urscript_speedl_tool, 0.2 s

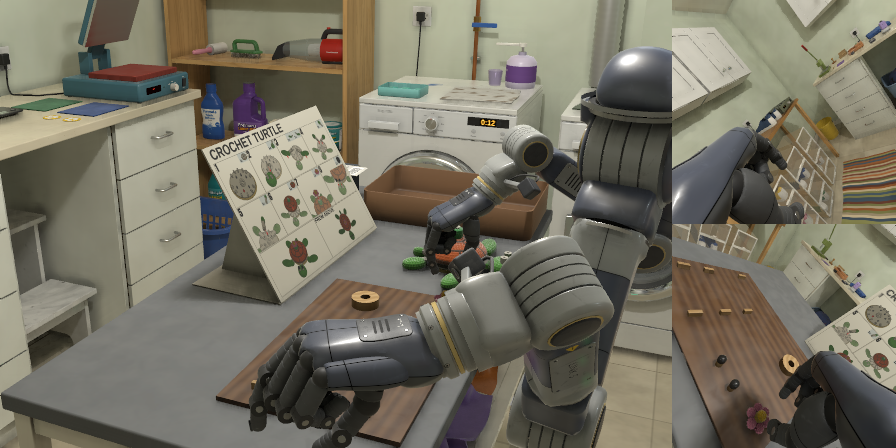R 188 514 1181, -7 100 -1, -99 -7 -12, 15, tips 14 26 124, 15 68 125, 6 44 75, -10 40 66, -22 39 60. L -36 373 523, -49 87 -4, 87 49 6, 27, tips 15 -18 124, 15 -76 125, 7 -44 74, -10 -40 66, -21 -39 60. Base. Camera 597, 0 35 94, 100 0 0

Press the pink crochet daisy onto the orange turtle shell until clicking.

speedl(in_tool([0.010, -0.001, 0.018, 0.03, -0.01, -0.01]), a=5) # right
rq_move(215) # right
set_thumb([0.000, 0.000, 0.000]) # right
set_index([0.000, 0.000, 0.000]) # right
set_middle([0.000, 0.000, 0.000]) # right
set_ring([0.000, 0.000, 0.000]) # right
set_little([0.000, 0.000, 0.000]) # right
speedl(in_tool([0.000, 0.000, 0.000, 0.00, 0.00, 0.00]), a=5) # left
rq_move(183) # left
set_thumb([0.000, 0.000, 0.000]) # left
set_index([0.000, 0.000, 0.000]) # left
set_middle([0.000, 0.000, 0.000]) # left
set_ring([0.000, 0.000, 0.000]) # left
set_little([0.000, 0.000, 0.000]) # left
set_base([0.000, 0.000, 0.00])
